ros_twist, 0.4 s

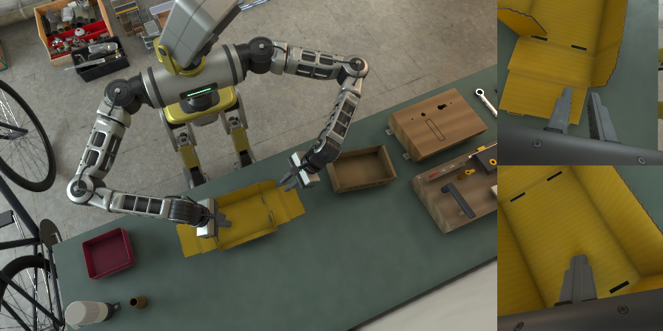R 469 -51 18, 16 51 -85, 96 -29 1, 0. L 417 175 40, 2 -57 -82, -100 -2 -1, 22. Base. Camera 740 -30 1081, -38 10 -92, 33 94 -4

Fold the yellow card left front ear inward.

right_twist: {linear: {x: 0.000, y: 0.000, z: 0.000}, angular: {x: 0.00, y: 0.00, z: 0.00}}
right_gripper: {position: 0.000}
left_twist: {linear: {x: -0.143, y: -0.047, z: -0.009}, angular: {x: 0.00, y: 0.00, z: 0.00}}
left_gripper: {position: 0.022}
cmd_vel: {linear: {x: 0.000, y: 0.000}, angular: {z: 0.000}}
